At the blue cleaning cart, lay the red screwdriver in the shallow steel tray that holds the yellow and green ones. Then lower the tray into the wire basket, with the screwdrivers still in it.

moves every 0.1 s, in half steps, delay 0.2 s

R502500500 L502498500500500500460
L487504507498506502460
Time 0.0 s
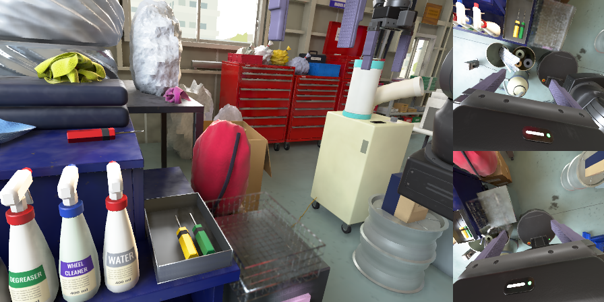C520 R612504454500600500592500539110e691425425 L534495357500600500592500539110e618422360

R502498500 L467514517494514504460
L441524529492522503500
L422530542490530505460
L412532547487534507460
L410530549487534507466
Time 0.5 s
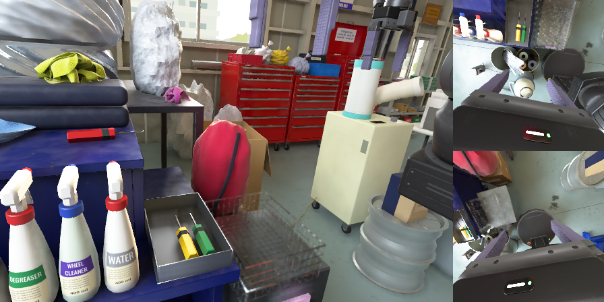C520 R612504454500600500592500539110e691425425 L524499362498600495596503527090e611421358

L408528551487534509500
L408526551489534509500
L408524551489534509500
L408524551487534509500
L408526551487534509500
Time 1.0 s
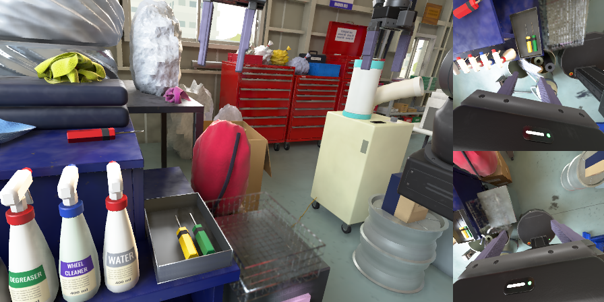C520 R612504454500600500592500539110e691425425 L499507376490598485599510494052e586424356

L408528551487534507500
L408528551487534509500
L408530551487534509500
L410532549487536509500e426564526
L410536547487536509500e431570531
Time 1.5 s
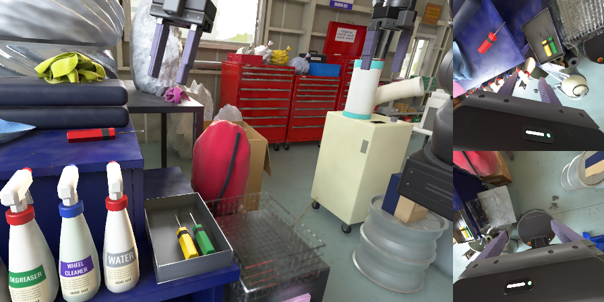C520 R612504454500600500592500539110e691425425 L473515390478595479592512462052e561436359

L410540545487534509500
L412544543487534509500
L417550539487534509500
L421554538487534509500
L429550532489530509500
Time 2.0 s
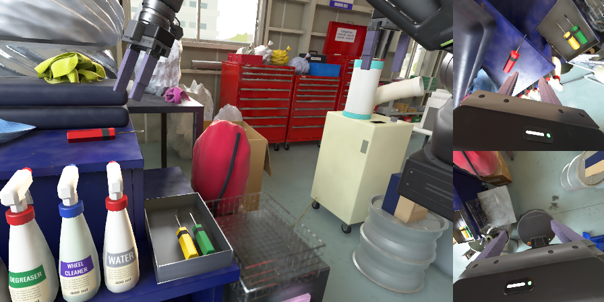C520 R612504454500600500592500539110e691425425 L448527403466591477574510433052e542457370

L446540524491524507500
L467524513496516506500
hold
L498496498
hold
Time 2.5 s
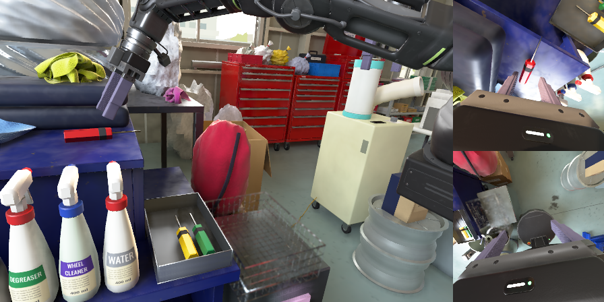C520 R612504454500600500592500539110e691425425 L434539411458588478557507418052e535475382

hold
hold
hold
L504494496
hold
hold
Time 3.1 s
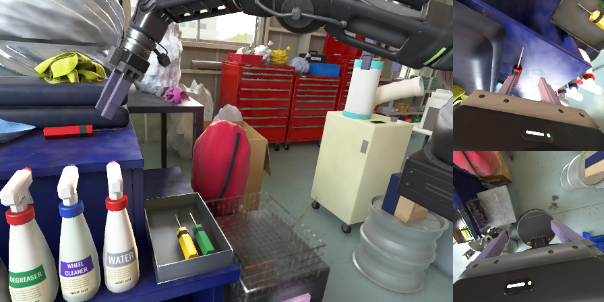C520 R612504454500600500592500539110e691425425 L433538410457588478557508418052e535475382

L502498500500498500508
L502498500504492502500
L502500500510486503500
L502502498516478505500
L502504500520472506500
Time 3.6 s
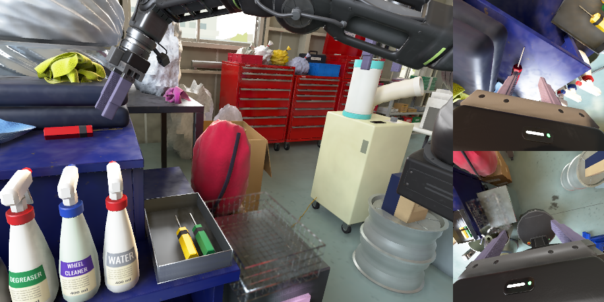C520 R612504454500600500592500539110e691425425 L433538410457588478561510421055e535475382

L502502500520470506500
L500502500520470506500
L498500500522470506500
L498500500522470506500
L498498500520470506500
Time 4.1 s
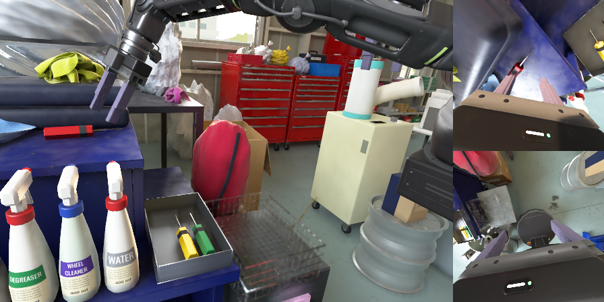C520 R612504454500600500592500539110e691425425 L433540411458589483578526443060e535475380

L496498500520470506500
L496498500519470508500
L496498498519470508500
L496496498520470506500
L494496500520470506500
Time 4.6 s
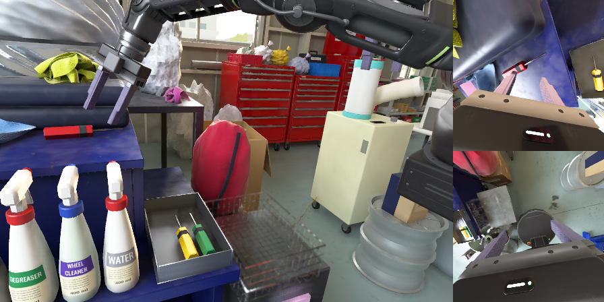C520 R612504454500600500592500539110e691425425 L431540411457589488588539474060e535475379

L494496500520470506500
L494494500520470506500
L494492500519470508500
L494494500519470508500
L492494499520470506500
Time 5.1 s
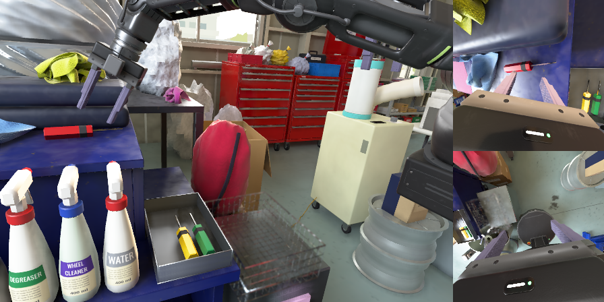C520 R612504454500600500592500539110e691425425 L428540411455589492589545509060e535475378

L492494497520470506500
L494494498519470508500
L492492497519468508500e496504494
L494494500520468506500
L492494497520470506500
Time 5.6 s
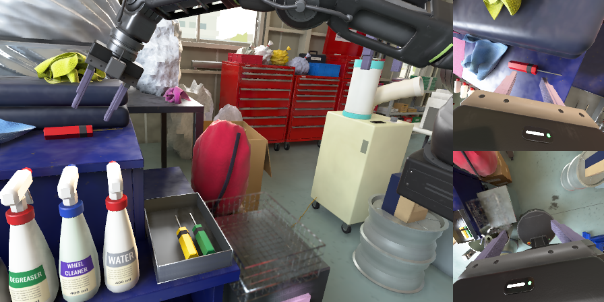C520 R612504454500600500592500539110e691425425 L426539411452587495578546542060e535474377

L492494499519470508500
L492492497519470508500
L494494500520470506500
L494494500520470506500
L494494500519470508500
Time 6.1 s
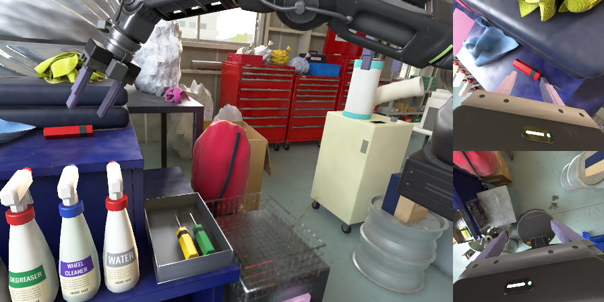C520 R612504454500600500592500539110e691425425 L423538411448585496559539571060e534474376

L494494498519470508500
L494494498520470506500
L494496498520470506500
L496496498519470508500
L496496500519470508500
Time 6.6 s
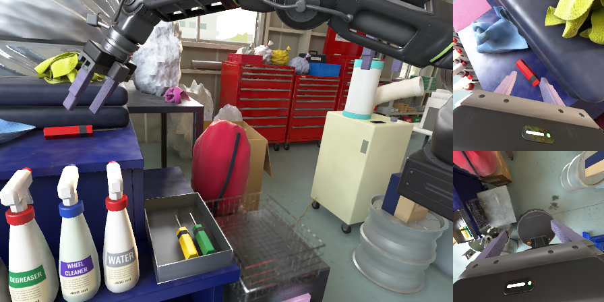C520 R612504454500600500592500539110e691425425 L420537411445583496533526591060e535474377

L496496500520470506500
L496498500520470506500
L498500498519470508500
L500500498519470508500
L500498498520470506500
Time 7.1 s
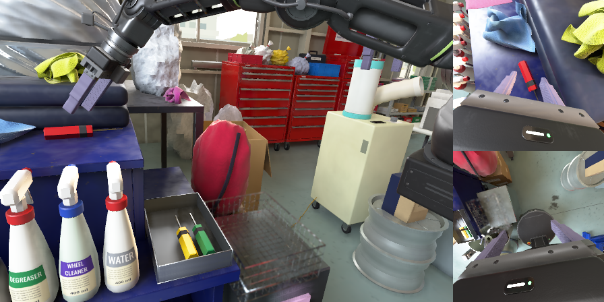C520 R612504454500600500592500539110e691425425 L418537411441581495503509600060e535474378

L500500500520472506500
L500502500516478505500
L502498498512484505500
L502498498506490502500
hold
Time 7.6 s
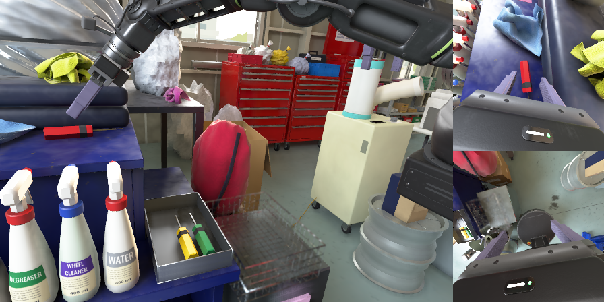C520 R612504454500600500592500539110e691425425 L418538411439579493478492597060e535473379

hold
hold
L496514498
L490532497
L490542497
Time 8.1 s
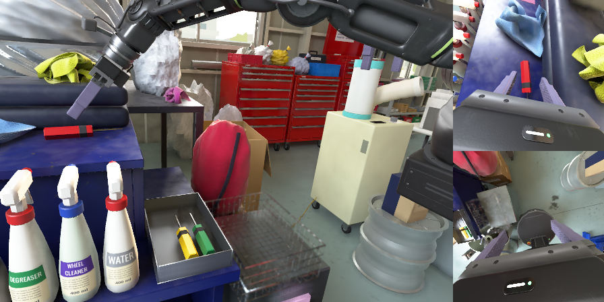C520 R612504454500600500592500539110e691425425 L417538411438578493476490596060e535473379

L492538497
L496534498
L498528498
L502516498
hold
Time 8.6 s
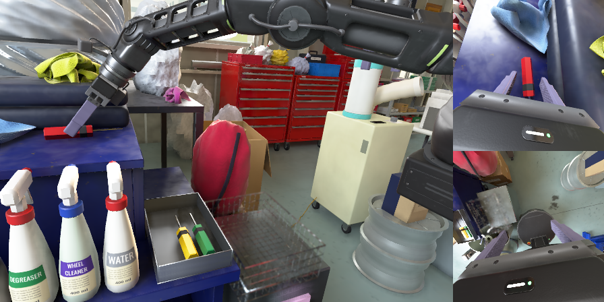C520 R612504454500600500592500539110e691425425 L415550410439579492476490596060e533482381

hold
L502496498502500502460
L502496498502500500460
L502496498500500500460
L504498500500500500460
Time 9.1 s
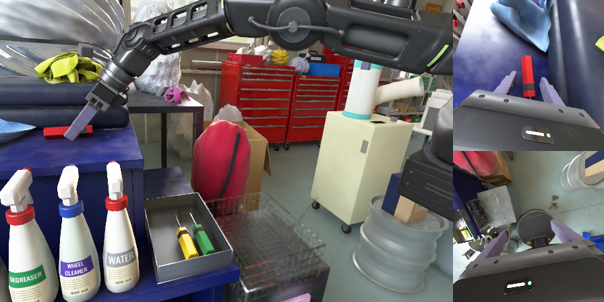C520 R612504454500600500592500539110e691425425 L414551410438578493476489596059e533483381

L504498500500500500460
L504496498500500500462
hold
hold
hold
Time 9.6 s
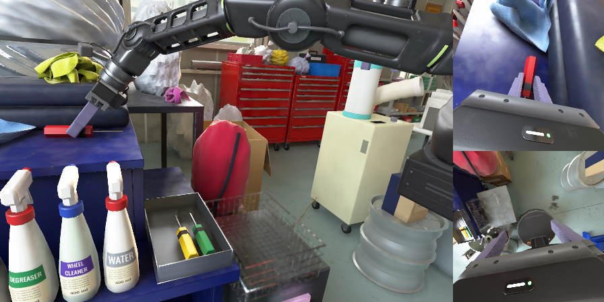C520 R612504454500600500592500539110e691425425 L415551410438578493476489596025e533483381

hold
L504478498
L506458496
L512444497
L516444497e507464485
L512464497
L506486496
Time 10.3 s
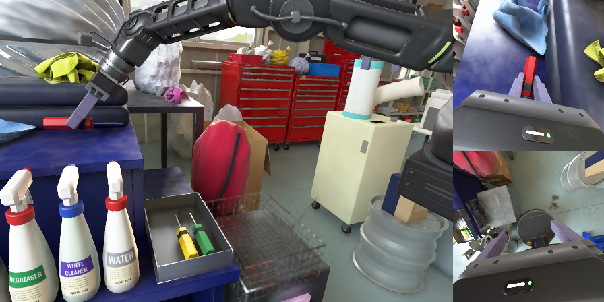C520 R612504454500600500592500539110e691425425 L415544410438578493476489596025e534478380

hold
hold
L528490504500510502500
L556486508500520504500
L582480509500528504500
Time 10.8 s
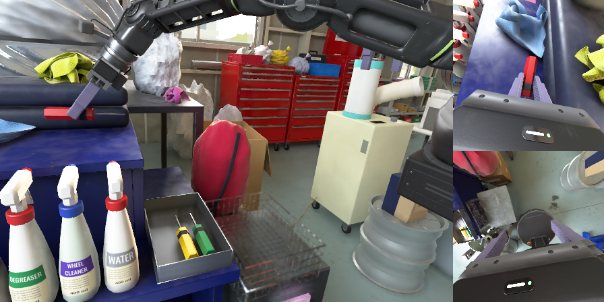C520 R612504454500600500592500539110e691425425 L417540410438578493476489596025e535475378

L598484508500534500500
L608490507500538498500
L610498505502538498500
L608508501502538498500
L605516494500538498500
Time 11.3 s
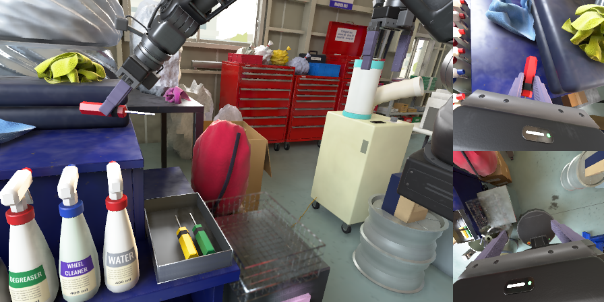C520 R612504454500600500592500539110e691425425 L438536412436576510503489599025e548449365

L595530490500538496500
L587544487500540496500
L578558482498540498500
L566568477498538500500
L550580476498538500500
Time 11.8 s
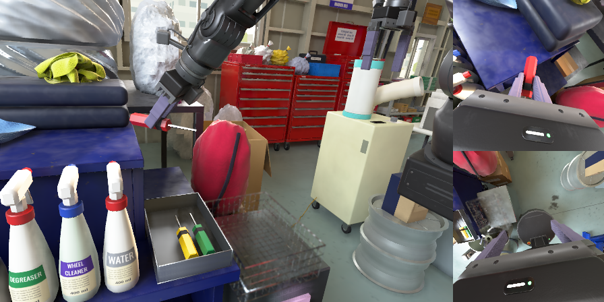C520 R612504454500600500592500539110e691425425 L465543410446577532538488592025e559438354

L532588474498538502500
L518596475496536504500
L506602474494534506500
L496602476493532507500
L490596479493528507500
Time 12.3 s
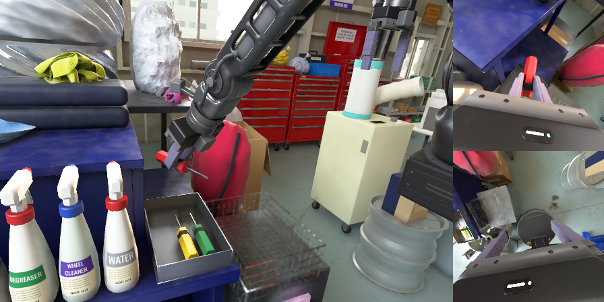C520 R612504454500600500592500539110e691425425 L477566403459578547568492573025e551454332

L487578483495522508500
L489558487496516506500
L495530492498508504500
hold
hold
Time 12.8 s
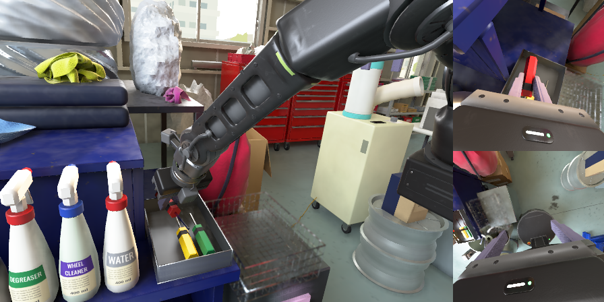C520 R612504454500600500592500539110e691425425 L474590398467579552584500554025e545483319

hold
hold
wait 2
L500498500
hold
hold
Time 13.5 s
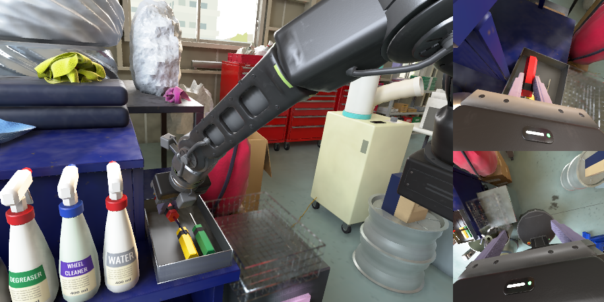C520 R612504454500600500592500539110e691425425 L473592398467579552584500554025e545484318

hold
L494514498500502500500
L488534495
L490544495
L496544498
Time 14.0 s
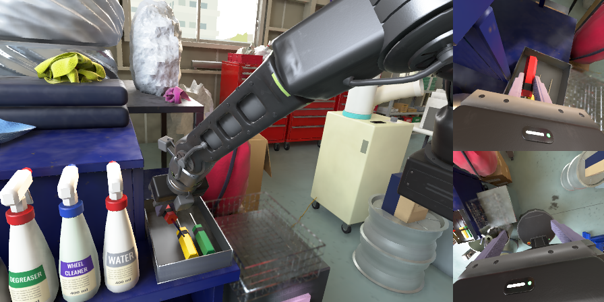C520 R612504454500600500592500539110e691425425 L472594398467579552585500553025e544487318

L502538498
L502532498500500500510
L500516500500500500508
L502502500
hold
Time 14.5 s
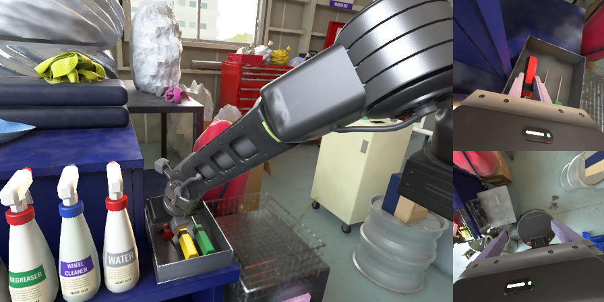C520 R612504454500600500592500539110e691425425 L471605397467579553585500553025e543498319

hold
hold
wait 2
L502474500
L504448498498500500500
L512436495490502495500
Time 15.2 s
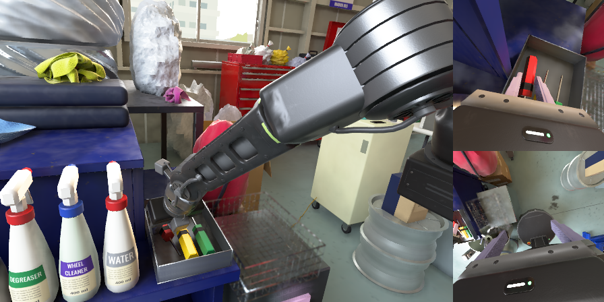C520 R612504454500600500592500539110e691425425 L471605397468579552585500553033e543498319

L523438492481502490488
L537454495475504486500
L550474498471508484500
L560490501469508484500
L566500503469508484500
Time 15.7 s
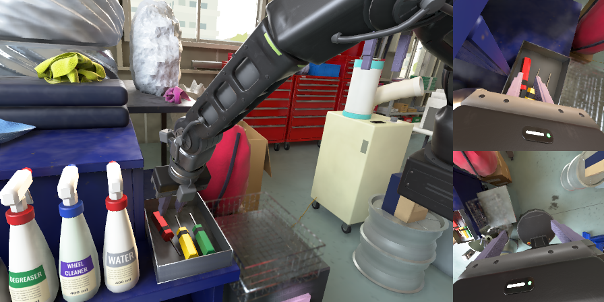C520 R612504454500600500592500539110e691425425 L477591396475588540586501551025e543478325

L568506505471510484500
L567510509471510484500
L561510513471508484500e484498549
L555506514471508484500
L543504511477508486500
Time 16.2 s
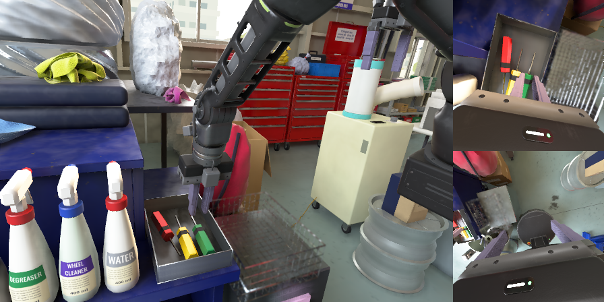C520 R612504454500600500592500539110e691425425 L494592398491598516590501543021e540466340

L529500510483506491500
L516498505490502495500
hold
hold
hold
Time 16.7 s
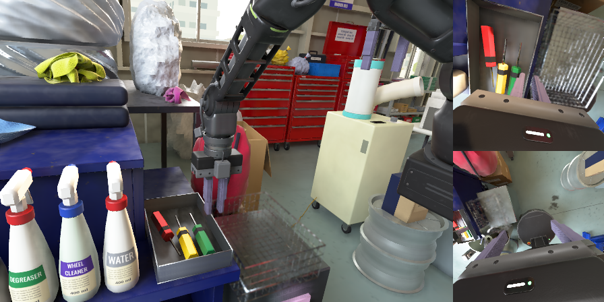C520 R612504454500600500592500539110e691425425 L502593400500600500592500538021e537467349

L504516500
L504534498
L502540498
L502540498
L502538502
L502534500e490530503
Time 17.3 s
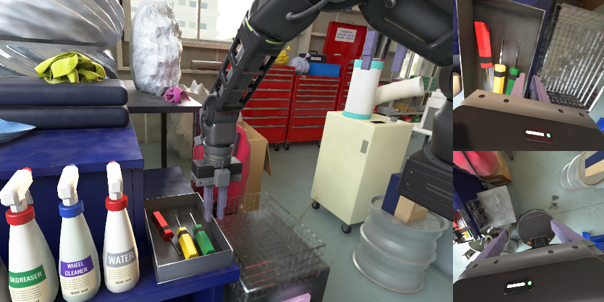C520 R612504454500600500592500539110e691425425 L502599400500600500592500538021e535471350

L502518498e494520500
L502504498
hold
L502498500500500500479
hold
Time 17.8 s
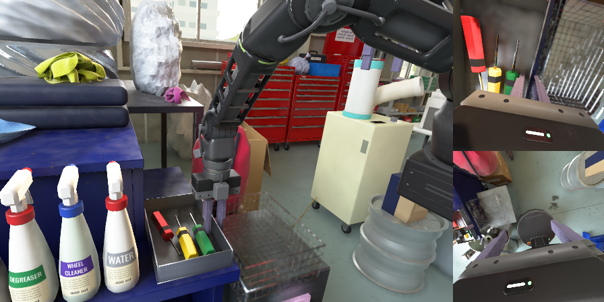C520 R612504454500600500592500539110e691425425 L502607400500600500592500538021e533477351

hold
hold
hold
hold
hold
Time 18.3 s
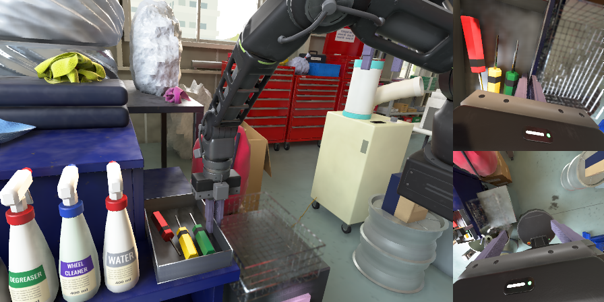C520 R612504454500600500592500539110e691425425 L502607400501600500592499538005e533477351

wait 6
L504498498
hold
hold
hold
L504480500
L504460500
L502442502
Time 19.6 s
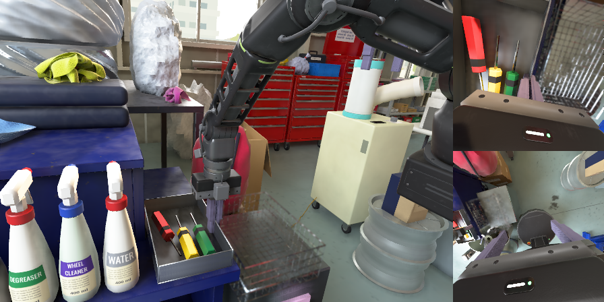C520 R612504454500600500592500539110e691425425 L503607400500600500592500538003e533477351

L508436503
L508456503
L502482500
hold
L498494498
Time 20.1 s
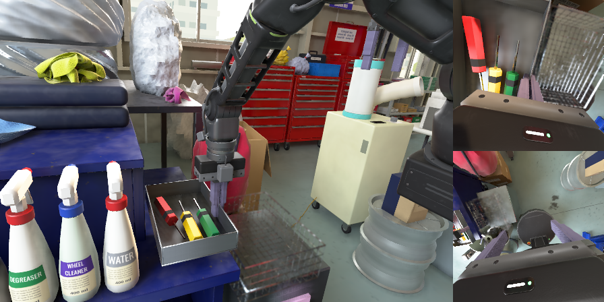C520 R612504454500600500592500539110e691425425 L504595401502600501592498538003e537468350

L500492498498500506500
hold
L510494505
L523498512
L540498523498500506500e499496512
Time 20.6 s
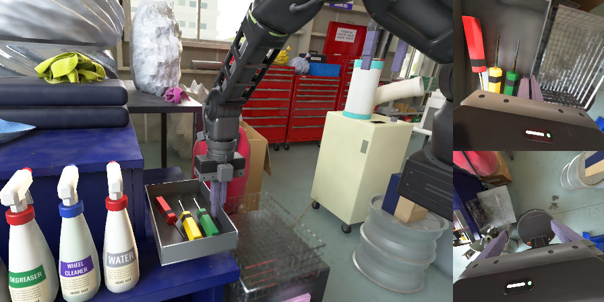C520 R612504454500600500592500539110e691425425 L504595401501600500592499539003e537468350

L554498530e499496516
L565498537500500504500e502488528
L575496542e503484536
L583494545500498502500e503486542
L586496549e502490546
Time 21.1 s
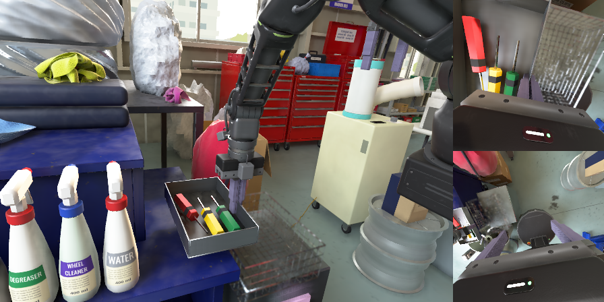C520 R612504454500600500592500539110e691425425 L518597409500600500592500539003e537467354

L586502549e500500550
L583508547e498508552
L575514542500498502500e496516552
L563520535e494522548
L552522530e494526546
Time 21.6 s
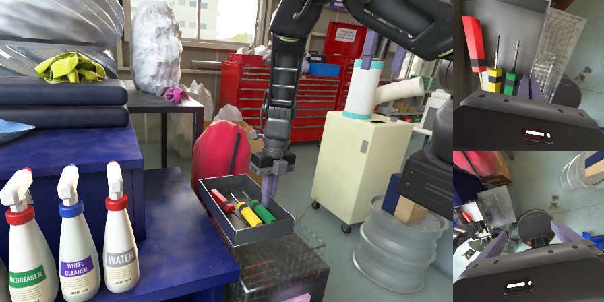C520 R612504454500600500592500539110e691425425 L541599422500600500592500540003e537466366

L538520523e497524540
L525514514e498518526
Le501508514
L502494500498500504500
hold
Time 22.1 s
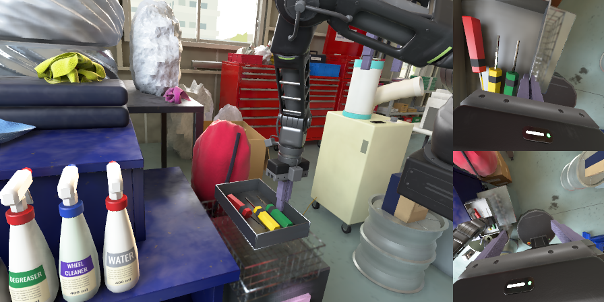C520 R612504454500600500592500539110e691425425 L552606429500600500591499541003e535473376

hold
hold
hold
L498494498
hold
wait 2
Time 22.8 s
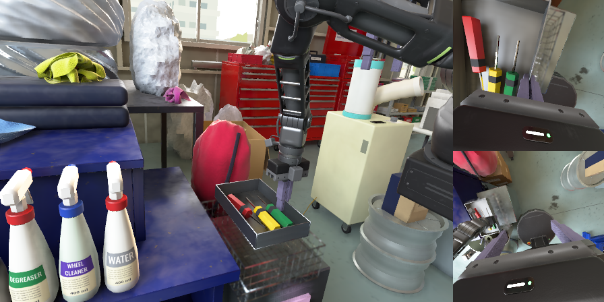C520 R612504454500600500592500539110e691425425 L551605429500600500591500541003e535473376

L502516498
L502542498
L502560500
L500568500
L500574498
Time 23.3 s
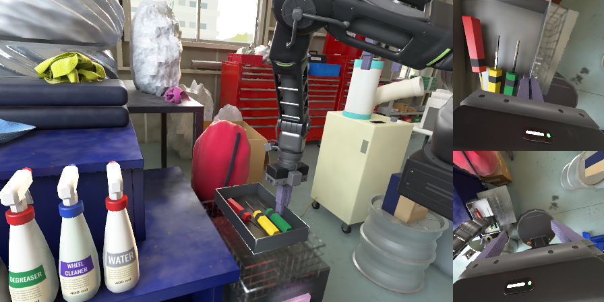C520 R612504454500600500592500539110e691425425 L551610429500600500591500541003e534477378

L500574498
L500562498e497560512
L500550498e499554508
L500536498e501536512
L502528500500500502515e503524510
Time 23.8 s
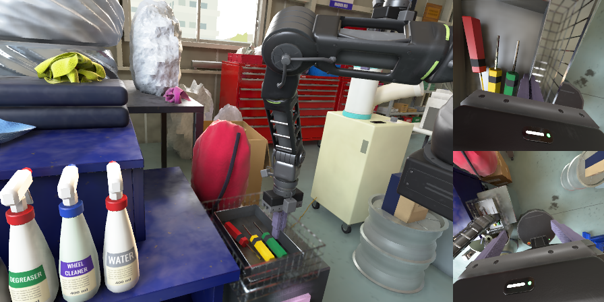C520 R612504454500600500592500539110e691425425 L551631429501600500591499541003e532495383

L500514500e503512510
hold
hold
hold
L502498498500500500500
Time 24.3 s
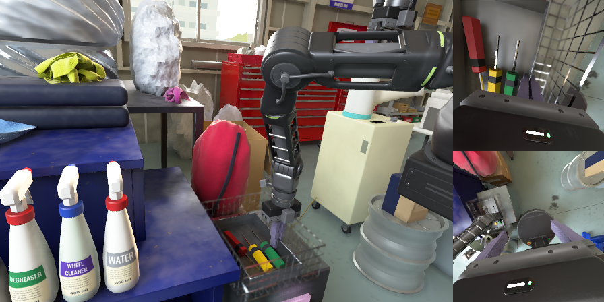C520 R612504454500600500592500539110e691425425 L551638429500600500591500541003e533501385

L502498498
hold
hold
L502476500
L502450500
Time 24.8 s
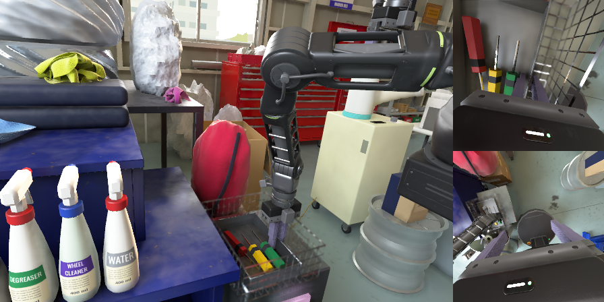C520 R612504454500600500592500539110e691425425 L551639429500600500591500541018e533501385

L502430500
L502418498500500500532
L502410498e504428476
L502406498
L502406498
